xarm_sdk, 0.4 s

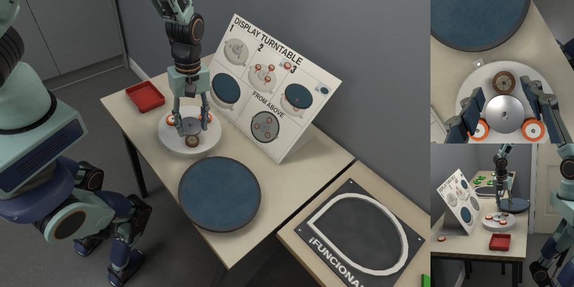R 311 -272 103, -11 -16 -98, -81 59 -1, 61. Base. Camera -123 -563 696, 55 27 -79, 52 -85 8
arm.set_servo_cartesian([310.9, -271.8, 103.4, -179.7, -11.0, -125.9])
arm.set_gripper_position(373)
base.move(0.0, 0.0, 0.0)

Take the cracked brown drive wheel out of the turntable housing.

arm.set_servo_cartesian([309.0, -273.2, 90.6, -179.6, -10.9, -126.0])
base.move(-0.1, 0.0, 0.0)
